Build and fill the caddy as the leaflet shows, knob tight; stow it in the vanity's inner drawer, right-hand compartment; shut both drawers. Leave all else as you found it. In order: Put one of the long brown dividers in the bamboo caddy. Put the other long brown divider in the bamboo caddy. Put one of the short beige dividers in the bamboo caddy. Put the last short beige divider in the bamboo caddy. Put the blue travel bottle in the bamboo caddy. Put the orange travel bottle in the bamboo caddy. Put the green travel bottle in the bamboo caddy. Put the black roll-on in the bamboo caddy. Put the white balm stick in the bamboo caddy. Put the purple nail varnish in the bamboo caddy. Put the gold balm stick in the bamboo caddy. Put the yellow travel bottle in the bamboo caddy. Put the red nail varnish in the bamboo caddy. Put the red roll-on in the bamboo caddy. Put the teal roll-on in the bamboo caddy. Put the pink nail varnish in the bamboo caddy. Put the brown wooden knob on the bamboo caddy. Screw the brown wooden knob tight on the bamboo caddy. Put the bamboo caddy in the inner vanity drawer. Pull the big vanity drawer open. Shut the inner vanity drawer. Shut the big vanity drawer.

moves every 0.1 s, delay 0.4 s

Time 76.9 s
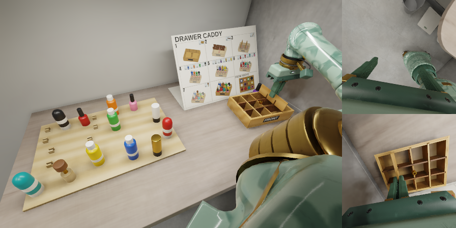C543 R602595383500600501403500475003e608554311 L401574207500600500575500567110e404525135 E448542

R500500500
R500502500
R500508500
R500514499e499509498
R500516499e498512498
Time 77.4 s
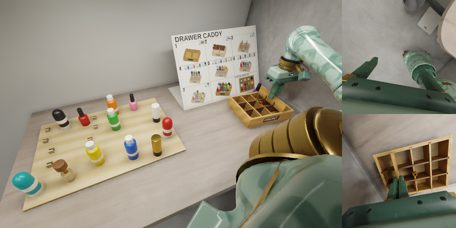C543 R602597383500600501403500475003e608555311 L401574207500600500575500567110e404525135 E448542

R500516500
R500513500
R500509500
hold
hold
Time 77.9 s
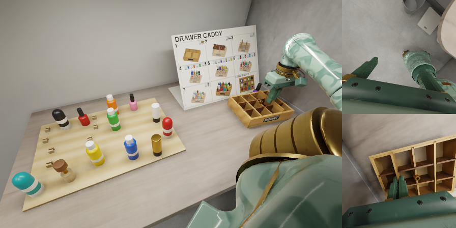C543 R602603383500600501403500474003e608558311 L401574207500600500575500567110e404525134 E448542

R500501500500500501517
R500498500
R500488500
R500477499
R499464499
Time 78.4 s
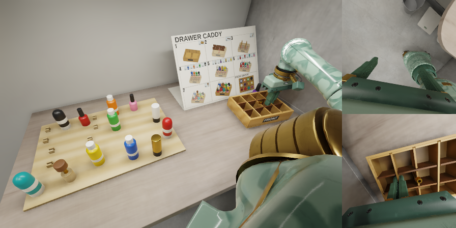C542 R602606383500600501403500474003e607559311 L401575207500600500575500567110e404525135 E448542

R496456498500500500528e502481505
R483460493500503500500
R468469486500506499500
R457483480499507499500
R452494478499508500500e503488496
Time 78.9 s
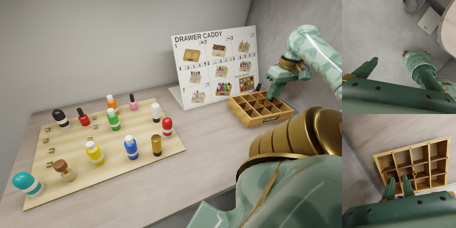C543 R602594383499600501403500474034e608555311 L401575207500600500575500567110e403525135 E448542

R450499478499509501500e502492497
R449500477499509501500e500491501
R449500477499508501500e499490504
R449500477499508501500e496490509
R449500477499509501500e493491514
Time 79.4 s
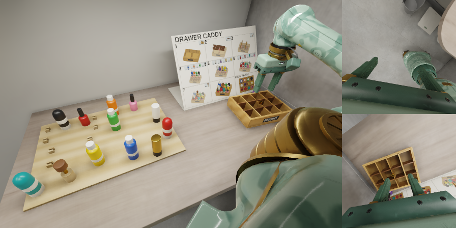C543 R582583374501600502401501486048e610545309 L401575207500600500575500567110e404525135 E448542

R449500477500509501500e489490518
R448500476500509501500e485492523
R449500476499508501500e481494527
R449500477499508501500e478495530
R449500477499509500500e472498534
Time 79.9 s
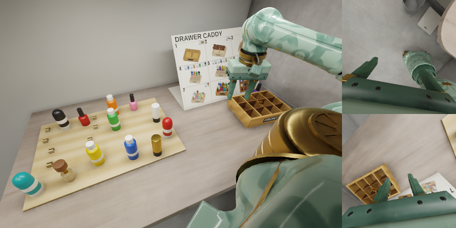C543 R555583362500600501400500502048e609540313 L401574207500600500575500567110e404525135 E448542

R449500477500509500500e467501535
R449500478500508501500
R449500477500508501500
R450499477500509501500
R450499477499509501500e448506529
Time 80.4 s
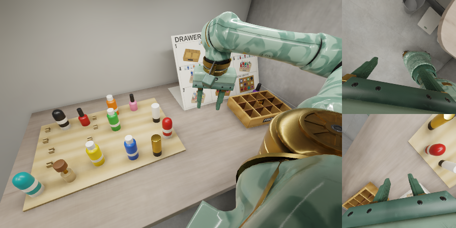C543 R527583349501600501402501518048e598537328 L401574207500600500575500567110e403525135 E448542

R449499478499508501500
R449499478500508501500
R450500478500509501500
R452500478500508501500
R455500479500507501500
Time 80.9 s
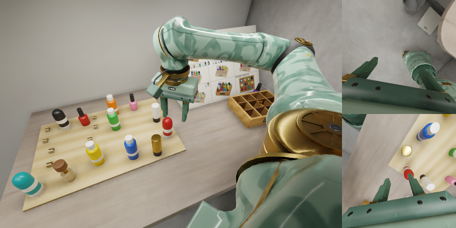C543 R500582337501600500406501534048e573540346 L401574207500600500575500567110e404525134 E448542

R465499484500506501500
R476499490500504501500
R488499495500502501500
hold
hold
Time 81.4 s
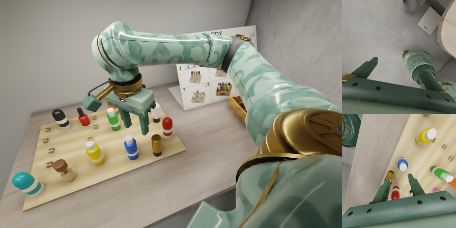C543 R474583325501600500412501547048e542541353 L401574207500600500575500567110e404525135 E448542

hold
R501505500
R502511500
R502515501
R501516501
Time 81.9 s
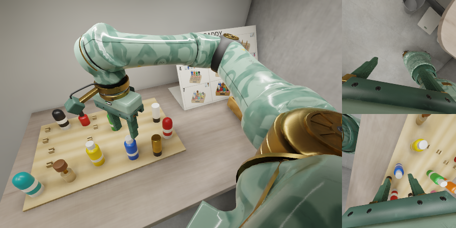C543 R469582323500600500413500550048e534540353 L401574207500600500575500567110e404525135 E448542

R500515500
R500512500
R501506500
hold
hold
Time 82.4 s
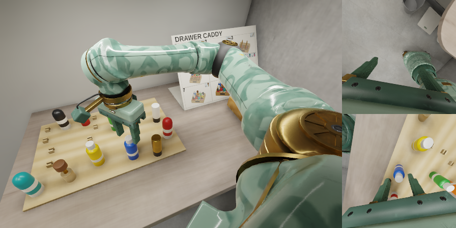C543 R470589323500600500413500550048e535544353 L401574207500600500575500567110e404525134 E448542

R500500499500500500460
R500500499500500500460
R500499500500500500460
R501499500500500500490
R501498500500500500490
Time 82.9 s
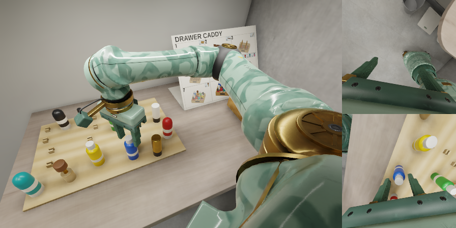C543 R470592324500600500413500550048e536546353 L401574207500600500575500567110e404525134 E448542

R500489500500500500490
R500478500
R500464499
R502454501
R510451506
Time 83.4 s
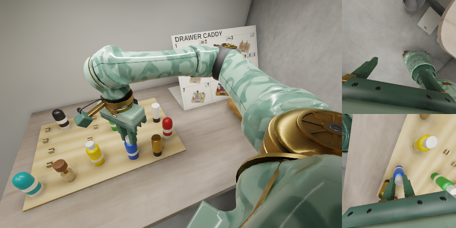C543 R470591323500600500413500550020e536546353 L401574207500600500575500567110e404525134 E448542

R520457512
R533473519
R543489526
R547498529
R547500529
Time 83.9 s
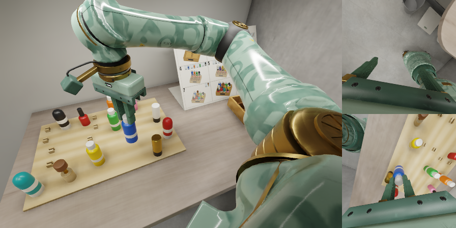C543 R473570325499600500413500550020e537533353 L401575207500600500575500567110e404525135 E448542

R548500529
R548500529
R549500529
R548500529
R547500529
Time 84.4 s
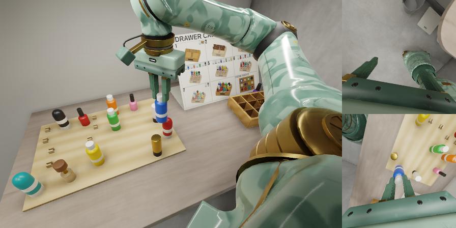C543 R495565339499600499413500550020e561532350 L401574207500600500575500567110e404525134 E448542

R548500529
R548500529
R549501529
R549501529e521497479
R548500529e519493481
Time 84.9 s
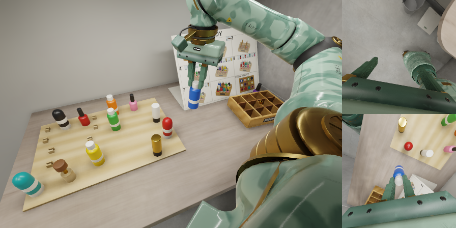C543 R521565355499600499413500550020e584537340 L401574207500600500575500567110e404525134 E448542

R548499529e514492485
R548499529e511491487
R548501529500500499500e507490491
R546503528e505491493
R538512522e504496495
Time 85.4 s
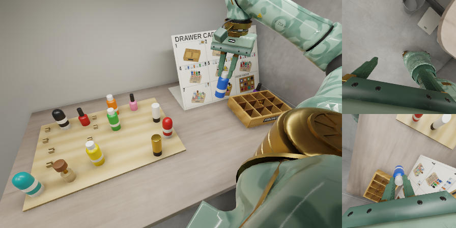C543 R546565371499600499413500550020e597538329 L401574207500600500575500567110e404525134 E448542

R529522516
R516524509
R506521504
R502512500
R501504499
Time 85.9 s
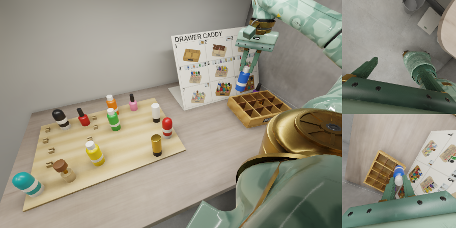C543 R569569385499600499413500550020e601534324 L401575207500600500575500567110e403525135 E448542

R501500500
hold
R500501500
R500509499
R500519499
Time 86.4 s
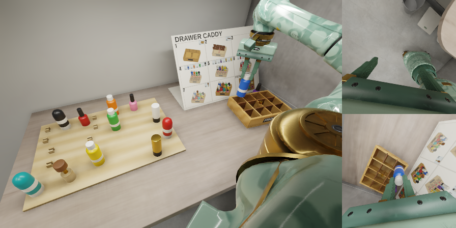C543 R572577387500600500413500550020e602536323 L401574207500600500575500567110e404525134 E448542

R500527499
R500529499
R500523500
R500516500
R500508499
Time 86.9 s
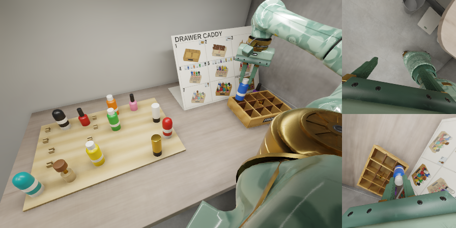C543 R572583387500600500413500550020e602537322 L401574207500600500575500567110e404525135 E448542

hold
hold
hold
R500500500499501500510
hold
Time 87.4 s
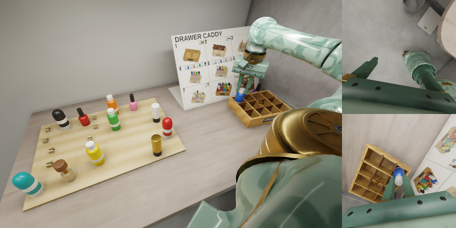C543 R572592387500600500413500549020e603539322 L401574207500600500575500567110e404525135 E448542

R500500500500500500500
hold
R500494500
R500484500e500501500
R492475499500500500517e498499502
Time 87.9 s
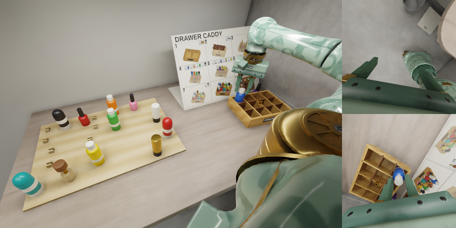C543 R572592387500600499413501550030e603538322 L401574207500600500575500567110e404525134 E448542

R479468498e492495510
R464474496
R453487495
R447497495
R445499495
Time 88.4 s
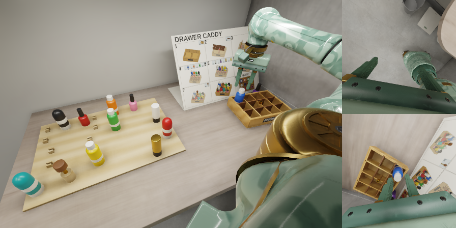C543 R569584386500600500413500550046e602538322 L401574207500600500575500567110e403525135 E448542

R444500494
R445500494
R445500494
R445499495
R445499495
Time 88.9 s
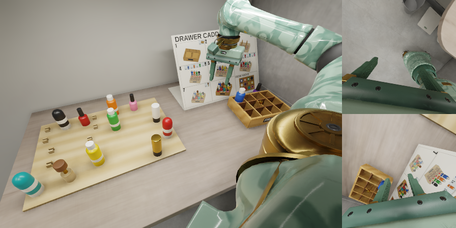C543 R542579384501600500413501550047e593537332 L401574207500600500575500567110e404525134 E448542

R445499494e461503519
R445500494
R445499494
R445500494
R445500495
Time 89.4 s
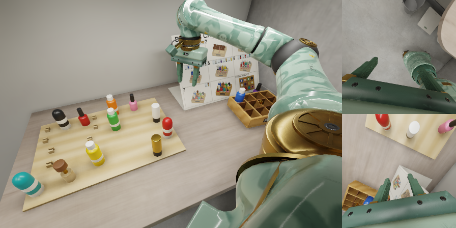C543 R512579381501600499413501550047e575540345 L401574207500600500575500567110e404525134 E448542

R446500495
R446499494501500501500
R445499494
R445500495
R446500495
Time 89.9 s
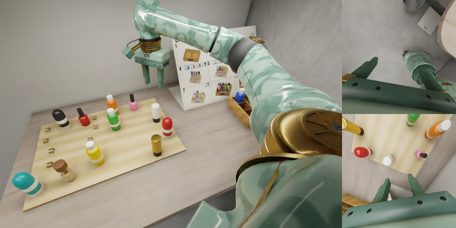C543 R481579378501600499413501550047e549541353 L401575207500600500575500567110e404525135 E448542

R448500495
R459504496
R474510497
R489511499
R497506501
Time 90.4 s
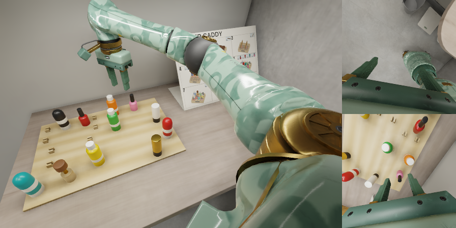C543 R452579375501600499414501550047e520541350 L401575207500600500575500567110e404525135 E448542

hold
R501500500
hold
hold
hold
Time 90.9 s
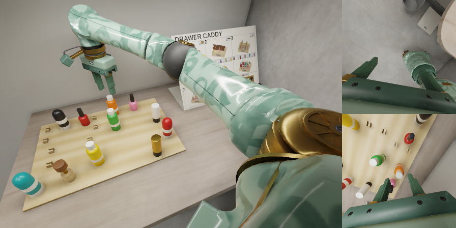C543 R441583374500600500413500550047e506542345 L401575207500600500575500567110e404525134 E448542

R501509501
R501518501
R501521501
R501518500
R500510500
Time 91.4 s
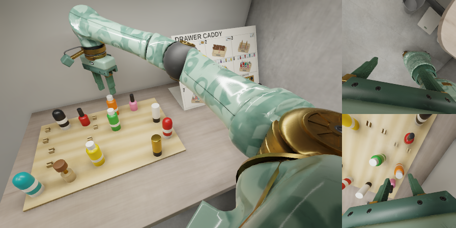C543 R441583374500600500413500550047e507542346 L401575207500600500575500567110e404525135 E448542

hold
hold
R501499499500500500460
R501499499500500500460
R501499500500500500460
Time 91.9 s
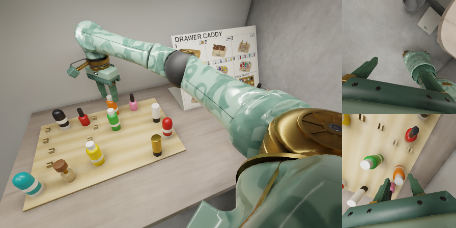C543 R442592374500600500413500550047e507547346 L401575207500600500575500567110e404525135 E448542

R500499500500500500479
R500498500
R500489499
R501477500
R501463500
R502454500
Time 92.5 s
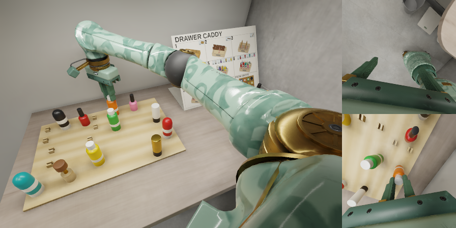C543 R442592374500600500413500550020e507547346 L401575207500600500575500567110e404525135 E448542

R513453501
R526459502
R541475505
R551490506
R556498506
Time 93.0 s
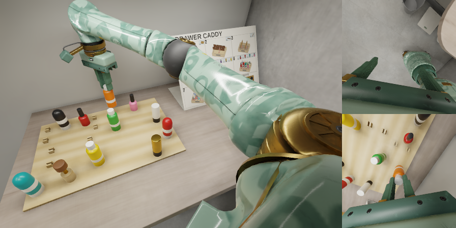C543 R442578374500600500413500550020e506539345 L401575207500600500575500567110e404525134 E448542

R556500505
R556500505
R556501505
R556501505
R555501505
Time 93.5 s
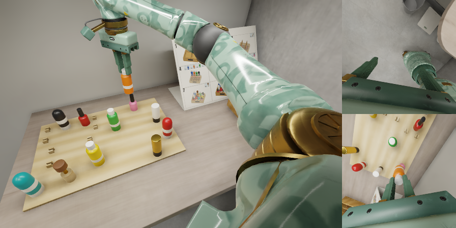C543 R464566377499600500413499550020e528534352 L401575207500600500575500567110e404525134 E448542

R556500506
R556500506
R556500505
R556500505
R556500505
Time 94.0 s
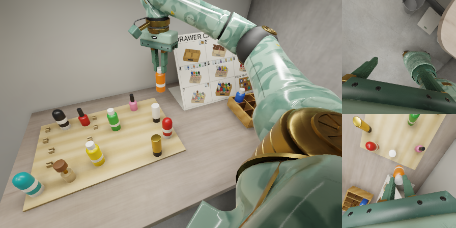C543 R493566380499600500413499550020e555536351 L401575207500600500575500567110e404525134 E448542

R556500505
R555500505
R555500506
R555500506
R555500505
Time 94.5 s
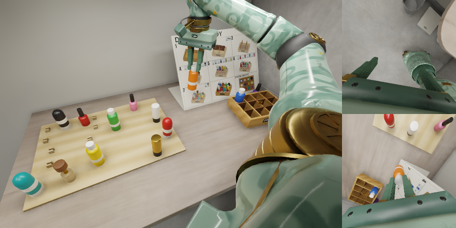C543 R523566383499600500413500550020e578537343 L401575207500600500575500567110e404525134 E448542

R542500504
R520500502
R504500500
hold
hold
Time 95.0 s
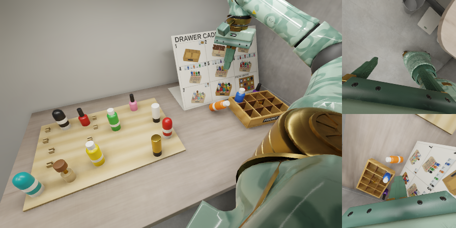C543 R553566386499600500413500550000e593538333 L401575207500600500575500567110e404525134 E448542

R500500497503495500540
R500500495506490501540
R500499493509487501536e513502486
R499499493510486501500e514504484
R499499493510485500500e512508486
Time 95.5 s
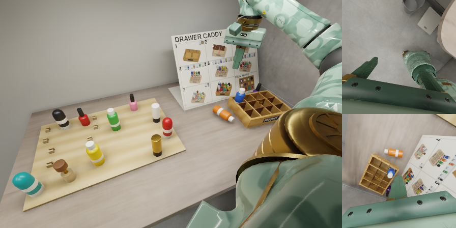C543 R558566387500600500413500550000e595538331 L401575207500600500575500567110e403525135 E448542

R499499493509485501500
R499499492509485501500
R499499492510485501500
R498499492510485501500
R498499492509485500500
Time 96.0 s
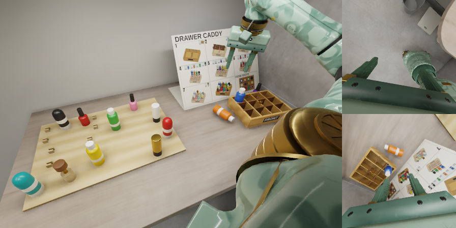C543 R558566384497599515404493528051e601541324 L401574207500600500575500567110e404525135 E448542

R499499492509485500500
R499499492510485501500e504522486
R498499492510485501500e502523488
R497499492509485501500e502523487
R498498492509485501500e500522488
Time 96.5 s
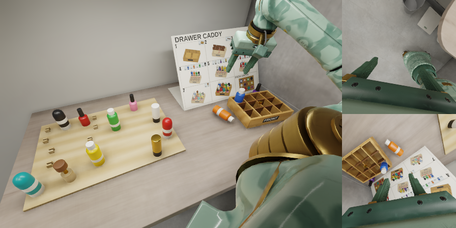C543 R557566380490594531401490498051e606548316 L401575207500600500575500567110e403525135 E448542

R498498492509485501500
R498501491509485501500
R497503491509485501500
R498508492509485501500
R499515492509486501500e488536485
